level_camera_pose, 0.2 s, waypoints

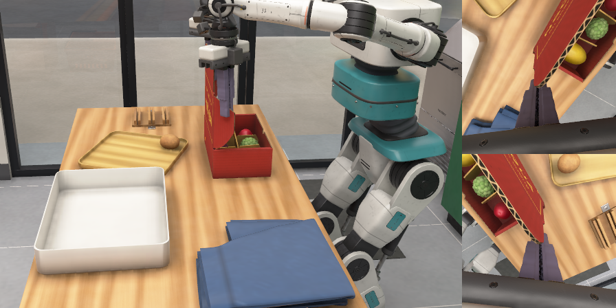R -38 493 1642, 4 100 7, -85 0 53, 2. L 2 493 1343, 6 100 -5, 69 0 73, 2. Base. Camera 691, 1 41 91, 100 -3 0
R490623661504600507415500553002 L501623586506600495569500573002 B500500500

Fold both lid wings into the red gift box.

R492623659505600506424500565000 L502623587506600496556500583000
